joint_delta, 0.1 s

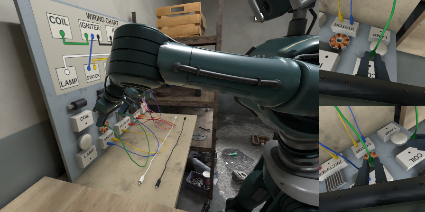R joints 94 19 -97 79 -107 51 -107, 628 8 222, 54 35 -77, -4 92 40, 13. L joints 107 26 -115 83 74 -58 70, 642 139 222, 57 2 -82, -7 100 -2, 13. Torso joints 463. Base. Camera 201 580 471, 37 -87 -32, -93 -37 -6

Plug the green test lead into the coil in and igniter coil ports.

R487450516393543483419487 L488490510458513510466487 B500500500
